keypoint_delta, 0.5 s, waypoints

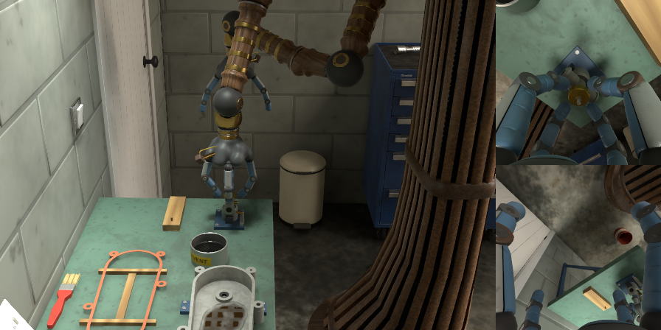R -42 768 1985, 0 100 0, 4 0 -100, 195, tips 0 -110 179, 109 0 179, 0 109 179, -109 0 179. L -54 894 1619, 0 100 0, -100 0 2, 45, tips 0 33 179, 32 0 179, 0 -32 179, -33 0 179. Camera 995, 0 45 90, 100 0 0

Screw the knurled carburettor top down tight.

R500500500500499501500499501 L500500500498499481502500520t500499500i500500500r500500500
